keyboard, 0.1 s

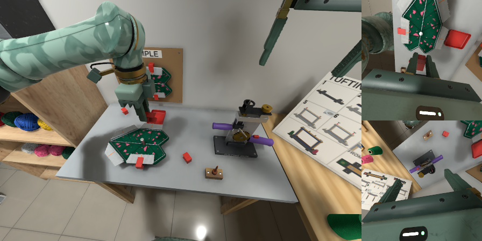R 222 91 234, 0 100 1, -91 0 41, 110. L -113 265 277, 1 100 0, 13 0 99, 21. Base. Head 5 47. Camera 476, 0 73 69, 100 0 0

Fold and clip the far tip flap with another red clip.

L> a22 f2 w7 e6 x21
